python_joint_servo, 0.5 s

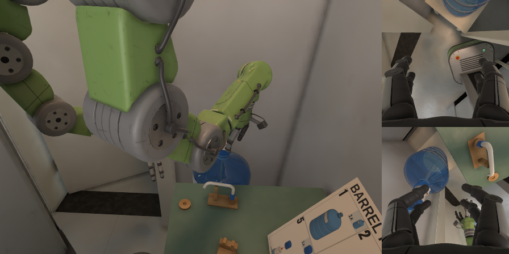R joints -8 -6 39 72 145 131 -42, 480 -86 168, -2 21 -98, -100 -10 0, 64, tips 18 -40 147, 18 40 146, -18 40 147, -18 -40 146. L joints 0 -30 36 68 155 87 -134, 330 198 -23, 0 0 -100, -32 -95 0, 126, tips 18 74 147, 18 -74 147, -18 -74 147, -18 74 147. Torso joints 833. Base. Camera -76 -430 636, 61 58 -54, 69 -73 -1
right.servo_j([-0.143, -0.107, 0.688, 1.249, 2.533, 2.285, -0.730])
right.gripper.move(0.064)
right.move_thumb(0.018, -0.040, 0.147)
right.move_index(0.018, 0.040, 0.146)
right.move_middle(-0.018, 0.040, 0.147)
right.move_ring(-0.018, -0.040, 0.146)
left.servo_j([0.005, -0.531, 0.625, 1.188, 2.701, 1.523, -2.347])
left.gripper.move(0.126)
left.move_thumb(0.018, 0.074, 0.147)
left.move_index(0.018, -0.074, 0.147)
left.move_middle(-0.018, -0.074, 0.147)
left.move_ring(-0.018, 0.074, 0.147)
torso.move(0.833)
base.move(0.000, 0.000, 0.000)

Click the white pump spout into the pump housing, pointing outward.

right.servo_j([0.074, -0.388, 0.828, 1.277, 2.489, 2.425, -1.445])
right.gripper.move(0.063)
right.move_index(0.018, 0.041, 0.147)
right.move_ring(-0.018, -0.041, 0.146)
left.servo_j([0.004, -0.530, 0.624, 1.186, 2.700, 1.522, -2.346])
